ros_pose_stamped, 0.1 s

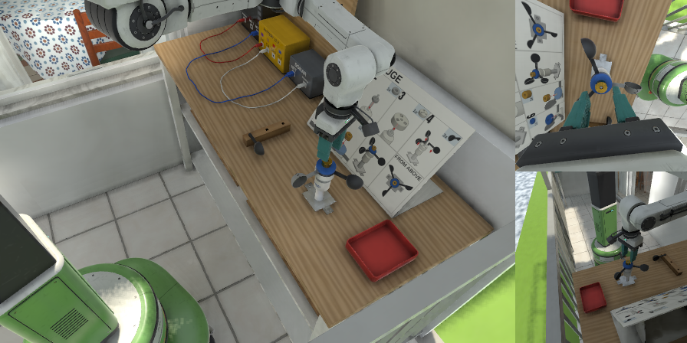R 567 -343 203, 0 0 -100, -100 0 0, 42. Base. Camera 8 -614 842, 47 42 -77, 67 -74 0
pose: {position: {x: 0.5670, y: -0.3425, z: 0.2030}, orientation: {x: 0.708, y: -0.706, z: -0.002, w: 0.000}}
gripper: {position: 0.0416}
base: {forward: 0.0000, left: 0.0000, turn_left: 0.000}

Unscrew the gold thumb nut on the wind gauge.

pose: {position: {x: 0.5657, y: -0.3438, z: 0.1756}, orientation: {x: 0.690, y: -0.724, z: 0.002, w: 0.000}}
base: {forward: 0.0001, left: -0.0002, turn_left: 0.000}
